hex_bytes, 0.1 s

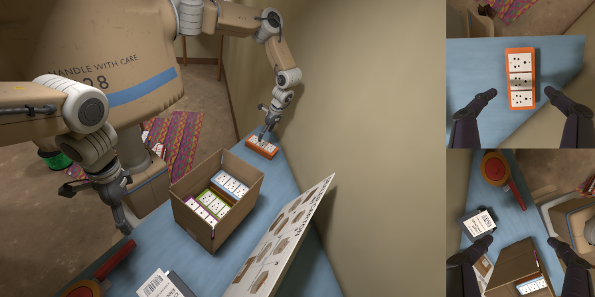R -212 478 251, -1 100 0, -37 0 93, 95, tips 0 -56 146, 0 55 146. L 253 632 756, -8 99 7, 63 0 78, 82, tips 0 49 146, 0 -49 147. Base. Camera 741, 5 70 71, 100 -7 0

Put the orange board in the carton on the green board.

8008008008008008003F28008008008008008007FC7FF84B8008008005AA800800800800824800800800800
